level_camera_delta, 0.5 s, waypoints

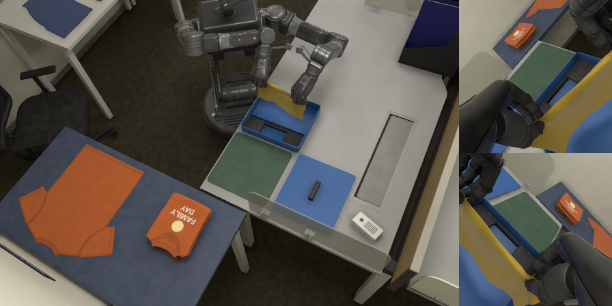R 3 1375 1149, -1 100 -2, -29 -2 -96, 0, tips 15 36 124, 21 49 125, 4 46 125, -12 47 122, -28 49 109. L 146 1373 1058, -2 100 -2, 73 3 68, 0, tips 16 -43 122, 21 -56 125, 4 -54 124, -12 -50 122, -27 -53 109. Base. Camera 1561, -10 86 50, 99 11 0

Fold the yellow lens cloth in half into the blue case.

R501500500t501514495i499491497m501497498l501500500 L501500500500500500500t500493497i499508497m500501500r500500500l500499500 B418553528
